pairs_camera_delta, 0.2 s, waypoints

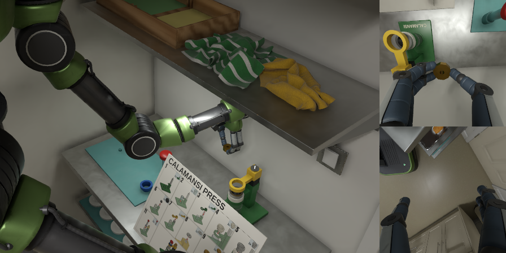R 206 556 901, -4 80 59, 100 -1 8, 126, tips 0 -75 146, 12 74 147, -12 74 147. L 132 67 1358, -4 80 60, -52 -53 67, 24, tips 0 21 145, 12 -21 147, -12 -19 146. Base. Camera 1088, 4 -80 -59

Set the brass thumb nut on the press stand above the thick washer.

R: position x=-1 y=-1 z=+0 rotation rx=+0.1 ry=+0.0 rz=+0.0 | L: position x=+53 y=+18 z=-42 rotation rx=+0.0 ry=-2.5 rz=-1.9 grip=-15 thumb thumb_x=+0 thumb_y=-15 thumb_z=-5 index index_x=+0 index_y=+14 index_z=-5 middle middle_x=+0 middle_y=+11 middle_z=-4 | base forward=+0 left=-1 turn_left=+0.0
